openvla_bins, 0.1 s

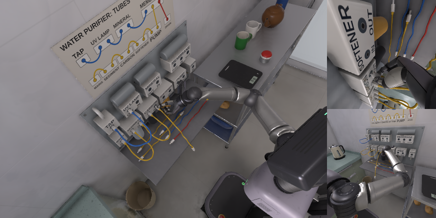R -22 -7 936, -99 10 4, 10 57 82, 1, tips 12 31 104, 13 50 106, 6 38 53, -8 37 47. Base. Camera 1786, -15 -51 -85

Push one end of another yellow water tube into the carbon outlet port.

127 127 129 128 128 128 0 128 128 128 128 128 128 128 128 128 128 128 128 128 128 128
